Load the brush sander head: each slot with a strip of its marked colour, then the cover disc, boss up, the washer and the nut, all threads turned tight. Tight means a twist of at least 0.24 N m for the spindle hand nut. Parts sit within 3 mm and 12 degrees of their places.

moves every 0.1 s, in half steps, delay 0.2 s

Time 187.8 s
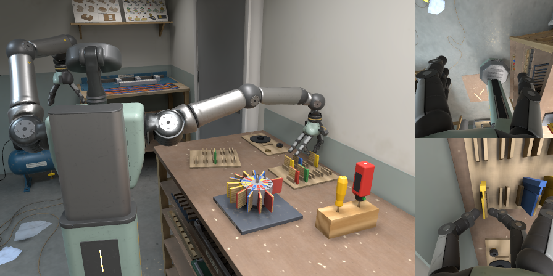C521 R620654608503600501407503463015t500483645i523603629m500516647r477603629e537577572 L325600651500600501599500515126t500576645i523426647m500426647r477426647e319535573

hold
hold
hold
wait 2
R490496495
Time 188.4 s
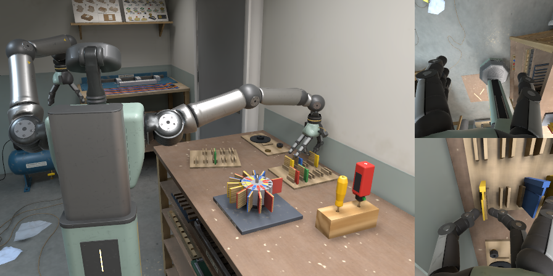C521 R620654608503600501407503463015t500483645i523603629m500516647r477603629e537577572 L325600651500600501599500515126t500576645i523426647m500426647r477426647e319535573

hold
R489496493
hold
hold
Rt500507500i500501499m500490498r500501499
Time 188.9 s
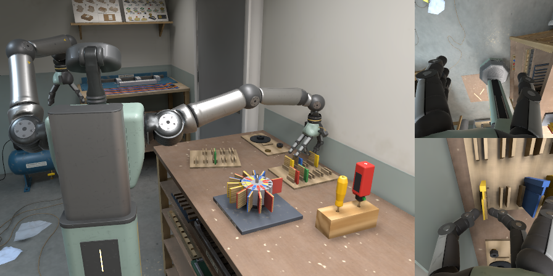C521 R620654608503600501407503463015t500483645i523603629m500516647r477603629e537577572 L325600651500600501599500515126t500576645i523426647m500426647r477426647e319535573

hold
Rm500491498
Rt500505500m500492498
Rt500508500m500490497
Rt500510499m500489496
